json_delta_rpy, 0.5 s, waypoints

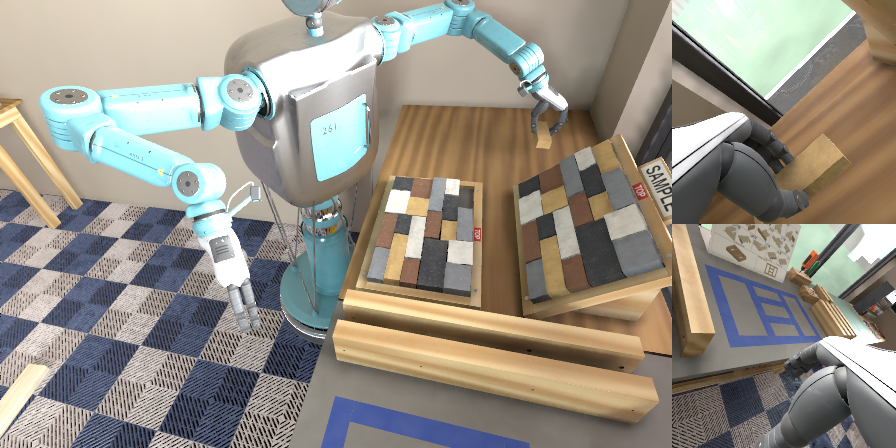R 380 -475 164, 0 -1 -100, 91 -42 0, 96, tips 15 -12 123, 21 106 124, 4 106 125. L 469 526 85, -6 -3 -100, -85 -53 6, 31, tips 15 -22 124, 22 -68 125, 4 -68 125. Base. Camera 840 -612 715, -58 46 -67, 69 72 -10

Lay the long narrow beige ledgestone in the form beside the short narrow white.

{"right": {"position": {"x": 0.0, "y": 0.0, "z": -0.1}}, "left": {"position": {"x": -36.9, "y": -197.6, "z": 0.8}, "rotation": {"roll": -4.7, "pitch": 7.1, "yaw": -0.7}, "grip": 0.17, "thumb": {"thumb_x": 3.2, "thumb_y": -28.5, "thumb_z": -8.9}, "index": {"index_x": -1.2, "index_y": 18.7, "index_z": -6.0}, "middle": {"middle_x": 0.3, "middle_y": 9.9, "middle_z": -3.3}}, "base": {"forward": -0.1, "left": -0.1, "turn_left": 0.0}}
